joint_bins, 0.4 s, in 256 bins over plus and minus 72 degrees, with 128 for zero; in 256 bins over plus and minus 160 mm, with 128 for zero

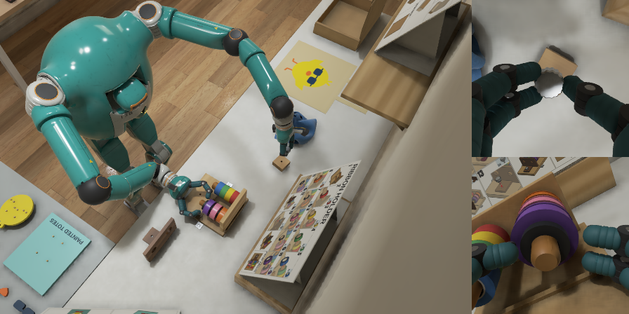R joints 85 38 -114 105 -23 -96 -115, 571 -115 66, 100 1 -3, -1 -90 -43, 48, tips 0 -33 130, 12 32 131, -12 32 130. L joints 99 43 -82 52 -92 76 -40, 679 234 111, 19 8 -98, 33 -94 -1, 15, tips 0 18 145, 12 -16 145, -12 -14 145. Torso joints 457. Base. Camera 959 -486 1298, -30 42 -86, 80 61 2

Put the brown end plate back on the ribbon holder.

126 131 130 146 131 116 125 118 128 123 136 128 135 140 128 135 140 128 128 128 128 128 128 128 1 128 128 128 128 128 128 128 128 128 128 128 128 128
